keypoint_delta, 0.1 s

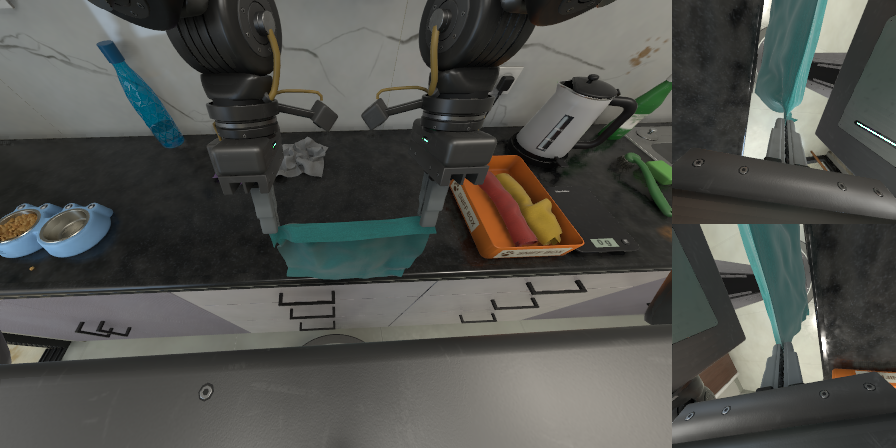R 131 261 190, 2 93 -36, -4 36 93, 3. L -93 261 178, 2 93 -36, 5 -36 -93, 2. Base. Head -3 56. Camera 521, 0 83 56, 100 0 0

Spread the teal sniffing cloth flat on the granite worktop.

R501501491500496493500500501 L500501491500500501500497492 B500500500
